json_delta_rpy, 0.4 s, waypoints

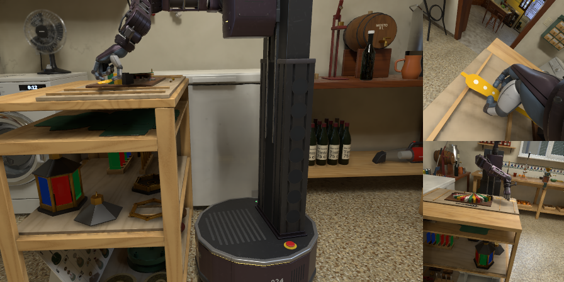R 526 125 874, 4 17 -98, 98 -20 1, 12, tips 14 21 91, 14 55 92, 6 37 58, -8 35 52, -18 33 47. Base. Camera 395 1126 944, -18 -95 -27, -98 19 -2

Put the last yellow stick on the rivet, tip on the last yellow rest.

{"arm": {"position": {"x": -0.7, "y": -0.1, "z": 16.6}, "rotation": {"roll": -0.1, "pitch": 0.2, "yaw": 1.1}, "grip": 0.11, "thumb": {"thumb_x": 0.0, "thumb_y": 1.8, "thumb_z": -1.4}, "index": {"index_x": 0.5, "index_y": -3.8, "index_z": -1.5}, "middle": {"middle_x": 0.0, "middle_y": 0.0, "middle_z": 0.6}, "ring": {"ring_x": -0.1, "ring_y": 0.2, "ring_z": -0.1}, "little": {"little_x": 0.2, "little_y": 0.0, "little_z": -0.1}}, "base": {"forward": -0.1, "left": -0.5, "turn_left": 0.0}}
